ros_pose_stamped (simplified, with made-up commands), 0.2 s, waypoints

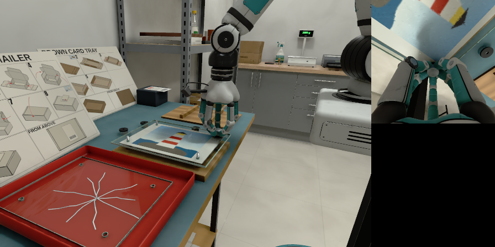R 403 171 62, 0 0 -100, -20 -98 0, 20, tips 0 -18 145, 17 -6 145, 10 14 145, -11 15 145, -17 -6 145. Base. Camera 168 779 315, 46 -82 -34, -87 -50 3
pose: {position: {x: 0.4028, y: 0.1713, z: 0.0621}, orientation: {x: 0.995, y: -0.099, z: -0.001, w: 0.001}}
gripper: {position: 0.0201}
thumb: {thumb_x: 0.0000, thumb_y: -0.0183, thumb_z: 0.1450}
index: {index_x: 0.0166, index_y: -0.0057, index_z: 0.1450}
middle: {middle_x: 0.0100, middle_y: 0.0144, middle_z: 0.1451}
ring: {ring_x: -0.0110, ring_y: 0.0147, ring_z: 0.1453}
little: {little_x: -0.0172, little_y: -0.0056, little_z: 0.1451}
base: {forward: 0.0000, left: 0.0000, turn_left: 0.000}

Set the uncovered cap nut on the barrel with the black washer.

pose: {position: {x: 0.4025, y: 0.1724, z: 0.0623}, orientation: {x: 0.947, y: -0.320, z: -0.002, w: 0.001}}
gripper: {position: 0.0051}
thumb: {thumb_x: 0.0000, thumb_y: -0.0099, thumb_z: 0.1407}
index: {index_x: 0.0065, index_y: -0.0023, index_z: 0.1391}
middle: {middle_x: 0.0045, middle_y: 0.0043, middle_z: 0.1387}
ring: {ring_x: -0.0051, ring_y: 0.0036, ring_z: 0.1392}
little: {little_x: -0.0061, little_y: -0.0033, little_z: 0.1391}
